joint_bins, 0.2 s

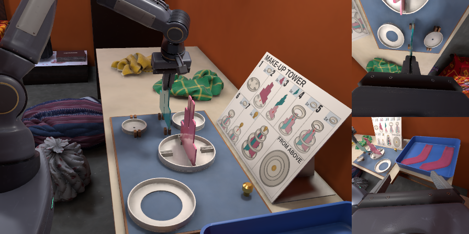R joints 49 -5 -7 115 50 71 66, 354 -364 275, 66 54 -52, 58 -81 -11, 110. L joints 25 28 20 88 -54 72 109, 483 417 173, -3 35 -94, -100 -9 0, 4. Torso joints 499. Camera 348 -528 600, 15 86 -49, 99 -15 5

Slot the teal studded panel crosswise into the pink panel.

128 128 128 128 128 128 128 255 128 128 128 128 128 128 128 0 128
